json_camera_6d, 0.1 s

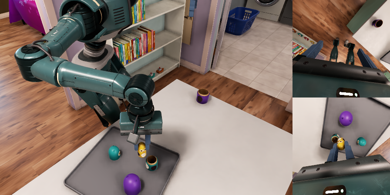R -14 142 650, 1 77 64, -100 4 -3, 22. L 217 -408 1014, 2 77 64, -28 62 -73, 110. Base. Camera 660, -1 -77 -64
{"right": {"position": [-0.014, 0.142, 0.650], "rotation": [0.047, 0.642, -0.765, -0.999, 0.035, -0.032], "gripper": 0.022}, "left": {"position": [0.217, -0.408, 1.014], "rotation": [0.960, 0.168, -0.225, -0.281, 0.618, -0.734], "gripper": 0.110}, "base": [0.000, 0.000, 0.000]}

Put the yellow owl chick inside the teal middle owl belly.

{"right": {"position": [0.011, 0.146, 0.665], "rotation": [0.039, 0.643, -0.765, -0.999, 0.031, -0.025], "gripper": 0.000}, "left": {"position": [0.217, -0.408, 1.014], "rotation": [0.960, 0.168, -0.225, -0.281, 0.618, -0.734], "gripper": 0.110}, "base": [0.000, 0.000, 0.000]}
